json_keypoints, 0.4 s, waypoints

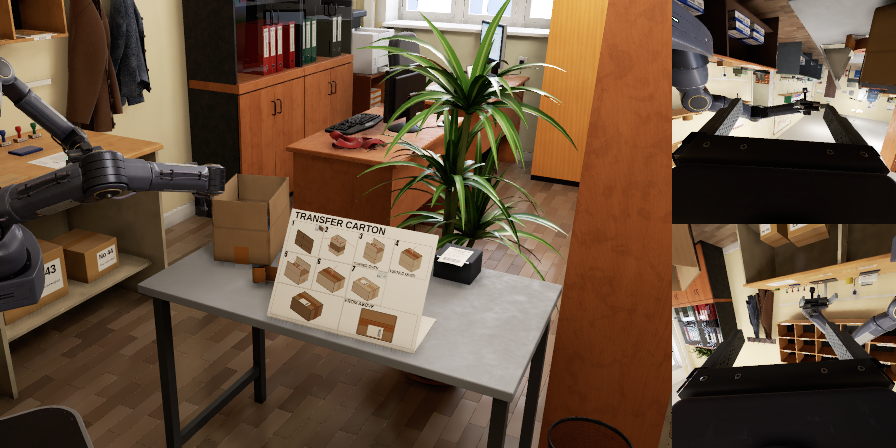R 559 -112 317, -7 96 -26, -100 -7 0, 110. L 403 215 269, 7 -96 -26, 100 7 0, 110. Base. Camera -38 -1919 932, 49 79 -37, 85 -52 2
{"right": {"points": [567.4, -227.3, 347.9, 623.5, -106.9, 317.0, 494.2, -116.3, 317.5]}, "left": {"points": [394.9, 330.0, 300.6, 468.2, 219.3, 269.4, 338.8, 209.8, 268.9]}, "base": [0.0, 0.0, 0.000]}

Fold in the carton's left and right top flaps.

{"right": {"points": [567.9, -226.1, 347.9, 623.9, -105.7, 316.8, 494.6, -115.2, 317.4]}, "left": {"points": [395.5, 331.0, 300.0, 468.7, 220.3, 268.9, 339.4, 210.8, 268.5]}, "base": [27.3, 39.1, -0.068]}
